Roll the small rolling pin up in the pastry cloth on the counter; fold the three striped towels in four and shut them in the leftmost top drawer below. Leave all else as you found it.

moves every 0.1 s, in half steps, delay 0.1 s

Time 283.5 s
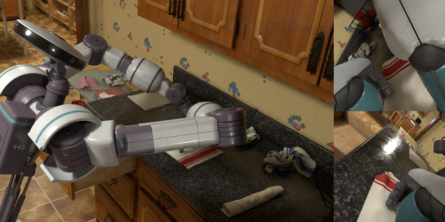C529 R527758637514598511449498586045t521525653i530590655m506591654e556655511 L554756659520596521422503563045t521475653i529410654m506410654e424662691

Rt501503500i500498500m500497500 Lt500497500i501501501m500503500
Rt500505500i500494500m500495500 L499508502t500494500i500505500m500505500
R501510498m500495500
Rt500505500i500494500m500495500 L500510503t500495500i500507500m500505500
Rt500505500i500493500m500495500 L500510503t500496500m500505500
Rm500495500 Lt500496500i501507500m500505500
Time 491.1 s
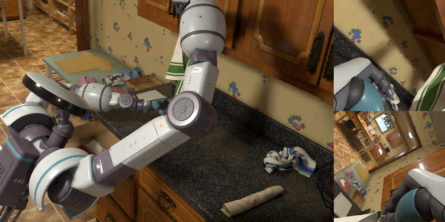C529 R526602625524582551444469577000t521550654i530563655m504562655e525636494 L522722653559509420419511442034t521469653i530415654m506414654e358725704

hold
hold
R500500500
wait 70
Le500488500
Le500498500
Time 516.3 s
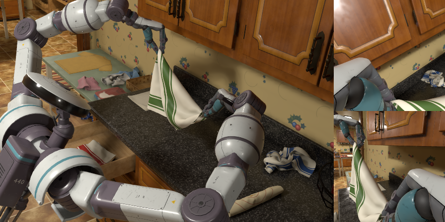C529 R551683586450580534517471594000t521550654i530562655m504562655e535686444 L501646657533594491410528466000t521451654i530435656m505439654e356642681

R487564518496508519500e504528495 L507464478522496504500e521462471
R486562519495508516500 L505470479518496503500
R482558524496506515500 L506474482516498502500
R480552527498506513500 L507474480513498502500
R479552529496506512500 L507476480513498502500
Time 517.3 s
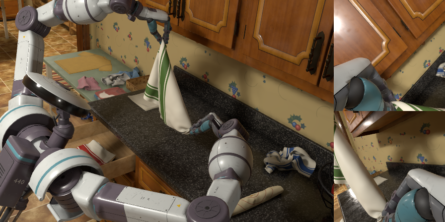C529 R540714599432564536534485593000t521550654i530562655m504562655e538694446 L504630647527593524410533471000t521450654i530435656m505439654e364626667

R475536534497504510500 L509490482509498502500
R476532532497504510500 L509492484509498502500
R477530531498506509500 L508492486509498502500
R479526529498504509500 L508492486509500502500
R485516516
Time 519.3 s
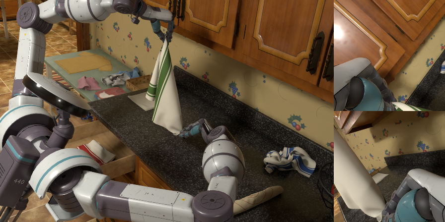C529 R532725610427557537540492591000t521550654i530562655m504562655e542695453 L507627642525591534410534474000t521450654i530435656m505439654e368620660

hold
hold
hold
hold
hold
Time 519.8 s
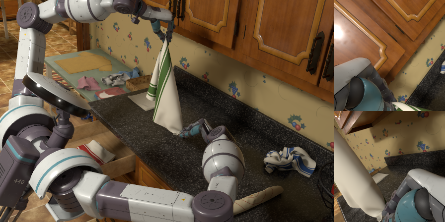C529 R532725610427557537540492591000t521550654i530562655m504562655e542695453 L507627642525591534410534474000t521450654i530435656m505439654e368620660

hold
hold
hold
hold
hold
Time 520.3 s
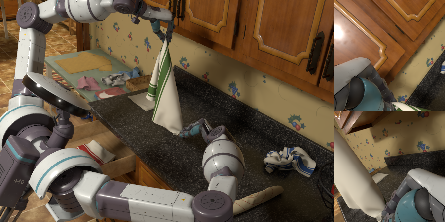C529 R532725610427557537540492591000t521550654i530562655m504562655e542695453 L507627642525591534410534474000t521450654i530435656m505439654e368620660

hold
hold
hold
hold
hold
hold
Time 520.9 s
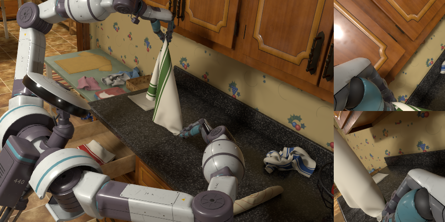C529 R532725610427557537540492591000t521550654i530562655m504562655e542695453 L507627642525591534410534474000t521450654i530435656m505439654e368620660

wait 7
Rt504532486i499480491m502491494
Rt502512494i500496497m501504498
Rt501489499i500517500m501520499
Rt500477500i500523500m501524500
Rt501474501i500522500m501522500
Rt500484501i500519499m501515500
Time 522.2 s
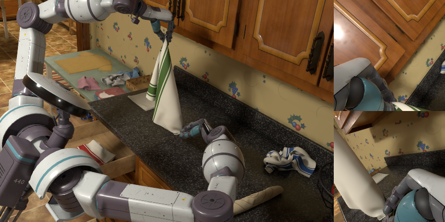C529 R532725610427557537540492591015t521542653i530576655m505579654e542695453 L507627642525591534410534474000t521450654i530435656m505439654e368620660

Rt500496500i500512498m501509499
Ri499508499
hold
Ri499500500m500499501
Ri500498500m500497501
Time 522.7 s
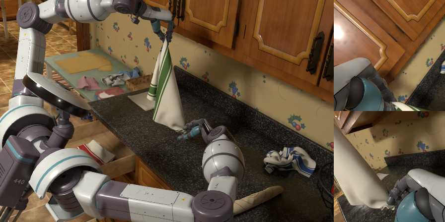C529 R532725610427557537540492591048t521527653i529596653m506595653e542695453 L507627642525591534410534474000t521450654i530435656m505439654e368620660

Ri501496501m500496501
Ri501495501m499496500
Ri500495501m499496500
Ri500496500
hold
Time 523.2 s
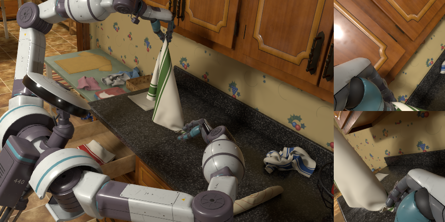C529 R532725610427557537540492591043t521527653i530591654m506590655e542695453 L507627642525591534410534474000t521450654i530435656m505439654e368620660

R501500498500502500500i500499500 L500500500500504500500
R502498494500502503500 L501500498500510500500
R503498492500502503500 L500500500500514500500
R503498492500502503500 L500498500500516497500
R505496494500502503500 L500498500498518499500
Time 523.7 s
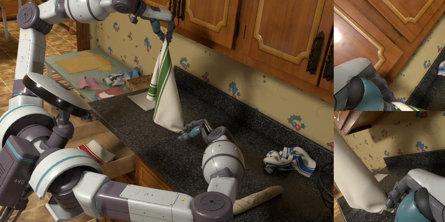C529 R532724609427556538541492591041t521528653i530588655m506588654e541695452 L507627642527591532408534479000t521450654i530435656m505439654e368622662

R503496492501502506500t500501500i500499500m500499500 L501500498500520500500e501524528
R503498492501504506500 L501500498500520500500
R504498491501504506500 L500500500498520499500
R506496489 L500498500498522499500
R506496489502502504500 L500498500498524499500
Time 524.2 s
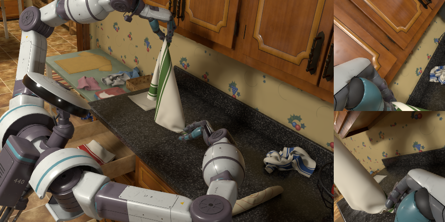C529 R533723607426553541544493590039t521528653i530587654m506587654e540696450 L508627642532591527406535495000t521450654i530435655m505439654e367627669

R506496489501504506500 L501500498498524499500
R506496489501504506500 L501500498500524500500
R506496489501504506500 L501500498500526500500
R506496489501504506500t500501500i500499500m500499500 L501500498498526499500
R506496489501504506500 L502500501498526499500
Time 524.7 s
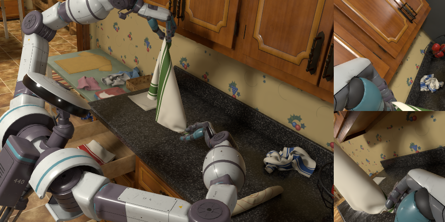C529 R535722604425550543547494588039t521528653i530587654m506587654e539697446 L508626641538590520408535515000t521451654i530436655m505439654e368634675

R506496489501502506500 L502500501498526499500
R506496489501502506500 L503500500500526500500
R506496489501504506500t500501500 L503500500500526500500
R506496489501504506500 L503498500497526500500
R506496489501504506500 L501500498497524500500
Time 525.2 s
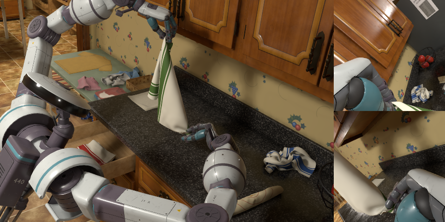C529 R536721602424546545549496587037t521529654i530586654m506587654e537698443 L509626640542590511413536534000t521451654i530436655m505439654e371641681

R506496489501504506500 L503500500498524499500e526528519
R506496489499504504500i500499500m500499500 L503500500500524500500
R506498489499502504500 L503500500500524500500
R504498491501502506500 L502500497500522500500
R504498491 L503500500498520499500
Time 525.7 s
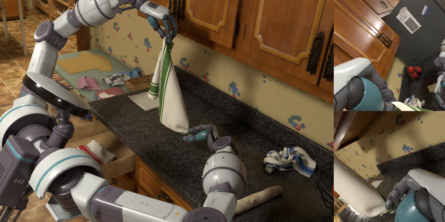C529 R537720599423542548553498585036t522530654i530586654m506586654e536699440 L509626639544590501424537554000t521451654i530436655m505439654e377647685

R504496491502504504500t500501500 L503498500498520499500
R504496491 L502498501500518500500
R502498491499502504500 L500500500499518502500
R502498494499502504500 L501500498499516502500
R502498494 L503500500500514500500
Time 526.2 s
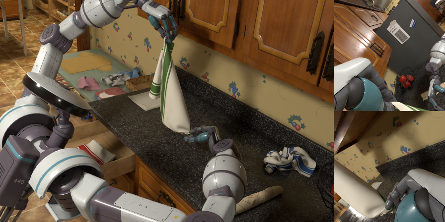C529 R538719597423539551555499584035t522530654i530585654m506586654e534700438 L510625639544590493435538566000t520451654i530436655m505439654e383651687

L503500500500510500500
hold
hold
R500500500
hold
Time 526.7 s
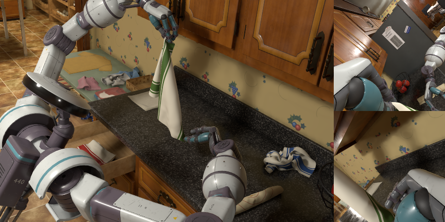C529 R539719596423538551555500583035t522530654i530585654m506586654e534700437 L510626639543590489439538570000t520451654i530436655m505439654e386652687

hold
hold
hold
hold
hold
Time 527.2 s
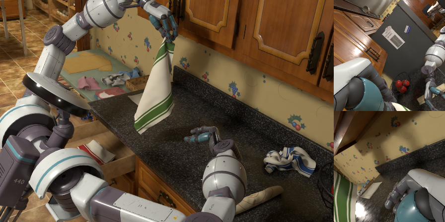C529 R539719596423538551555500583035t522530654i530585654m506586654e534700437 L510626639543590489439538570000t520451654i530436655m505439654e386652687

hold
hold
hold
hold
hold
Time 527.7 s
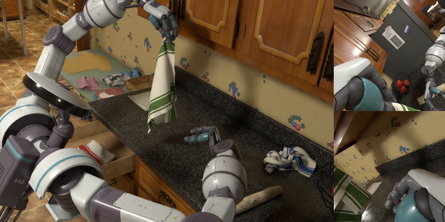C529 R539719596423538551555500583035t522530654i530585654m506586654e534700437 L510626639543590489439538570000t520451654i530436655m505439654e386652687

hold
hold
hold
hold
hold
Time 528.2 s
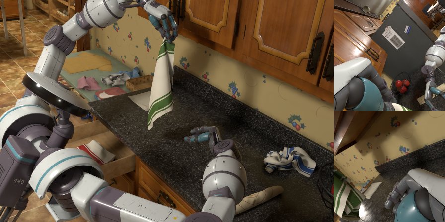C529 R539719596423538551555500583035t522530654i530585654m506586654e534700437 L510626639543590489439538570000t520451654i530436655m505439654e386652687

hold
hold
hold
hold
hold
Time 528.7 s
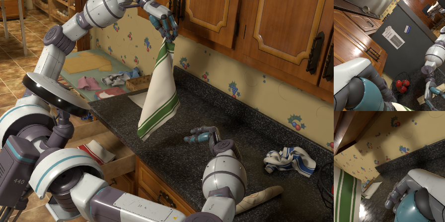C529 R539719596423538551555500583035t522530654i530585654m506586654e534700437 L510626639543590489439538570000t520451654i530436655m505439654e386652687

hold
hold
hold
hold
hold
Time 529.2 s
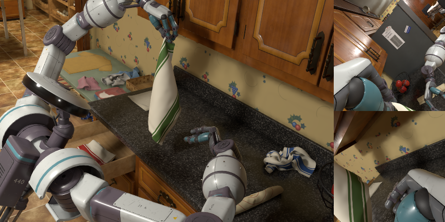C529 R539719596423538551555500583035t522530654i530585654m506586654e534700437 L510626639543590489439538570000t520451654i530436655m505439654e386652687

hold
hold
hold
hold
hold
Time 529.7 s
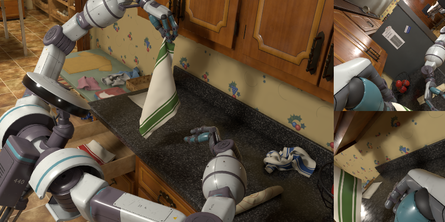C529 R539719596423538551555500583035t522530654i530585654m506586654e534700437 L510626639543590489439538570000t520451654i530436655m505439654e386652687

hold
hold
hold
hold
hold
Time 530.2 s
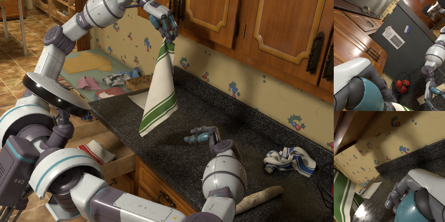C529 R539719596423538551555500583035t522530654i530585654m506586654e534700437 L510626639543590489439538570000t520451654i530436655m505439654e386652687

hold
hold
hold
hold
hold
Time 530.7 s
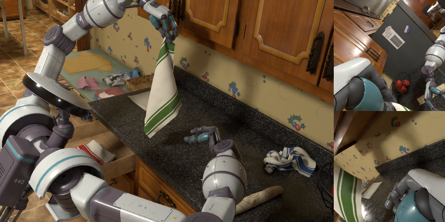C529 R539719596423538551555500583035t522530654i530585654m506586654e534700437 L510626639543590489439538570000t520451654i530436655m505439654e386652687

hold
hold
hold
hold
hold
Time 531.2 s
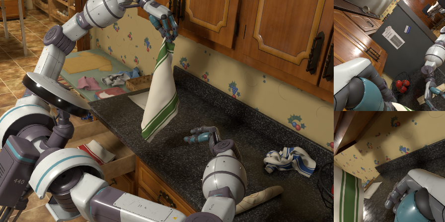C529 R539719596423538551555500583035t522530654i530585654m506586654e534700437 L510626639543590489439538570000t520451654i530436655m505439654e386652687

hold
hold
hold
hold
hold
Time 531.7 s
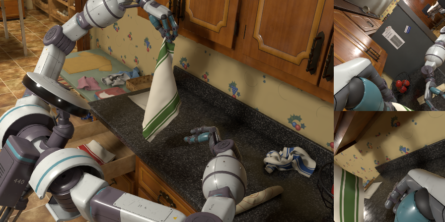C529 R539719596423538551555500583035t522530654i530585654m506586654e534700437 L510626639543590489439538570000t520451654i530436655m505439654e386652687

hold
hold
hold
hold
hold
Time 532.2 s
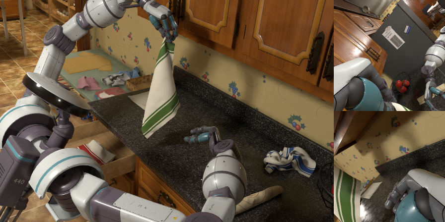C529 R539719596423538551555500583035t522530654i530585654m506586654e534700437 L510626639543590489439538570000t520451654i530436655m505439654e386652687

hold
hold
hold
hold
hold
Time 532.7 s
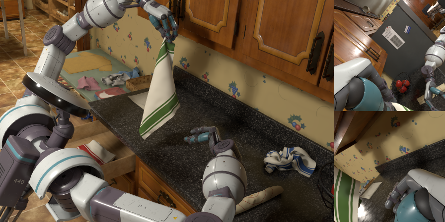C529 R539719596423538551555500583035t522530654i530585654m506586654e534700437 L510626639543590489439538570000t520451654i530436655m505439654e386652687

hold
hold
hold
hold
hold
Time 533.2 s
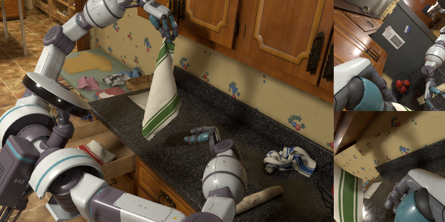C529 R539719596423538551555500583035t522530654i530585654m506586654e534700437 L510626639543590489439538570000t520451654i530436655m505439654e386652687

hold
hold
hold
hold
hold
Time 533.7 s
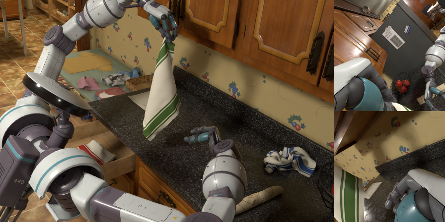C529 R539719596423538551555500583035t522530654i530585654m506586654e534700437 L510626639543590489439538570000t520451654i530436655m505439654e386652687

hold
hold
hold
hold
hold
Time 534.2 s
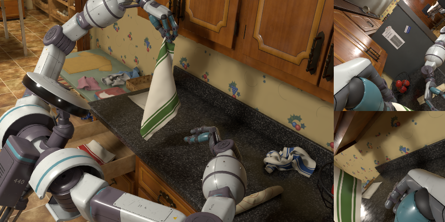C529 R539719596423538551555500583035t522530654i530585654m506586654e534700437 L510626639543590489439538570000t520451654i530436655m505439654e386652687

hold
hold
hold
hold
hold
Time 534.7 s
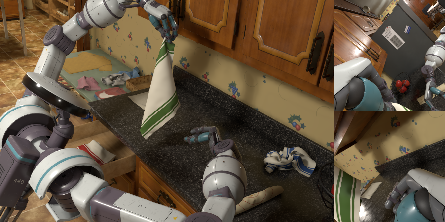C529 R539719596423538551555500583035t522530654i530585654m506586654e534700437 L510626639543590489439538570000t520451654i530436655m505439654e386652687

hold
hold
hold
hold
hold
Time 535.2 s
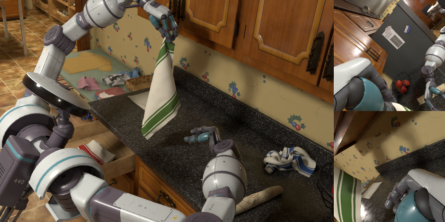C529 R539719596423538551555500583035t522530654i530585654m506586654e534700437 L510626639543590489439538570000t520451654i530436655m505439654e386652687

hold
hold
hold
hold
hold
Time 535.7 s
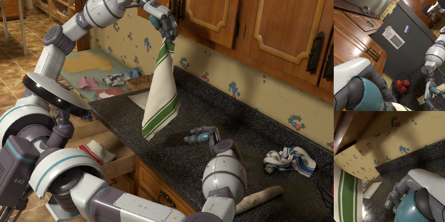C529 R539719596423538551555500583035t522530654i530585654m506586654e534700437 L510626639543590489439538570000t520451654i530436655m505439654e386652687

hold
hold
hold
hold
hold
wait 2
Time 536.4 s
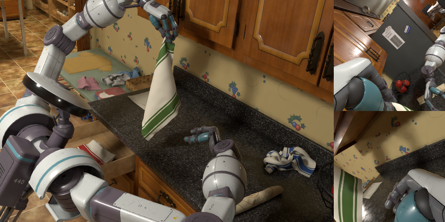C529 R539719596423538551555500583035t522530654i530585654m506586654e534700437 L510626639543590489439538570000t520451654i530436655m505439654e386652687

hold
hold
hold
hold
hold
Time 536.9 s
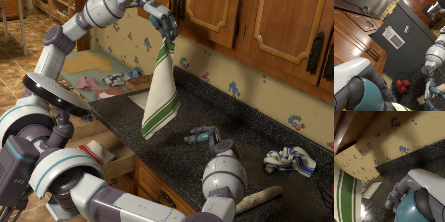C529 R539719596423538551555500583035t522530654i530585654m506586654e534700437 L510626639543590489439538570000t520451654i530436655m505439654e386652687

hold
hold
hold
hold
hold
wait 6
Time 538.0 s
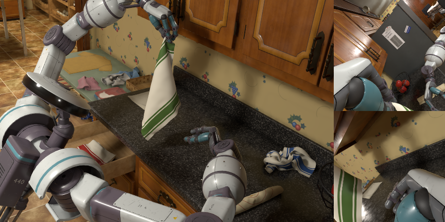C529 R539719596423538551555500583035t522530654i530585654m506586654e534700437 L510626639543590489439538570000t520451654i530436655m505439654e386652687

hold
hold
hold
hold
hold
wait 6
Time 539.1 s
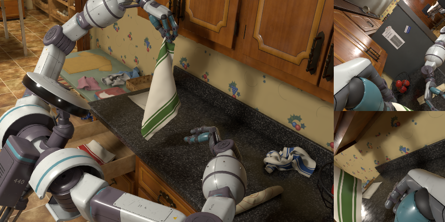C529 R539719596423538551555500583035t522530654i530585654m506586654e534700437 L510626639543590489439538570000t520451654i530436655m505439654e386652687

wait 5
R504500505500496500500 L498500499500502500500
R506498512500492500500 L500498497500506500500
R509500519500490500500e519508529 L500498497500508500500
R510500520500488500500e521512533 L501500498500510500500
R513502520500488500500e521510535 L498500499500510500500
